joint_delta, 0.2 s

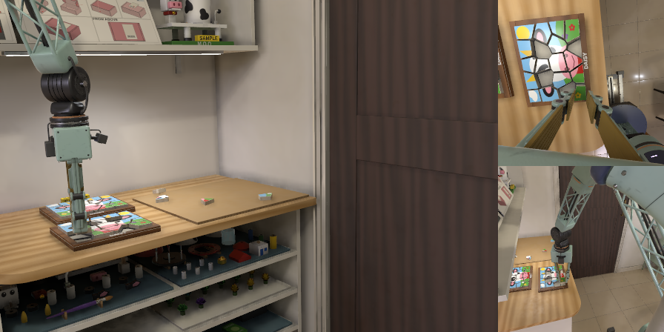R joints -33 32 121 0 28 -131, 567 346 67, 0 0 -100, -28 -96 0, 31. Torso joints 7. Base. Camera 111 -885 425, 62 76 -18, 77 -64 -3

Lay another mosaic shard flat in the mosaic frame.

R500507502500491501469 B500500500
